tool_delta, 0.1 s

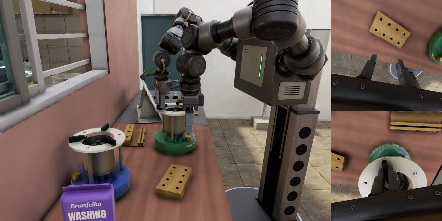R -18 321 1060, 0 100 0, -29 0 96, 9. L 79 306 752, 0 100 0, 5 0 100, 44. Base. Camera 542, 0 31 95, 100 0 0

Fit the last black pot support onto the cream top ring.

R500500505500500500491 L500500500 B500500500
